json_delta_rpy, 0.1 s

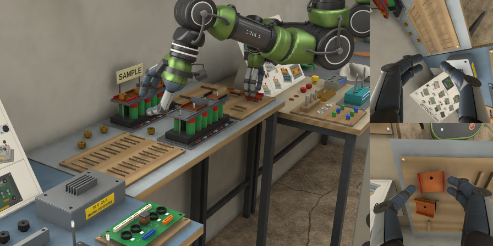R 390 -247 896, 0 0 -100, -2 100 0, 64, tips 0 -41 145, 12 40 147, -12 40 147. L 380 462 1062, 63 -11 -77, -57 60 -56, 34, tips 0 26 146, 12 -25 147, -12 -25 147. Base. Camera -234 1439 1463, 44 -82 -37, -88 -48 2

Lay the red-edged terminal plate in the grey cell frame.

{"right": {"position": {"x": 0.6, "y": -0.4, "z": -2.6}, "grip": 0.51}}
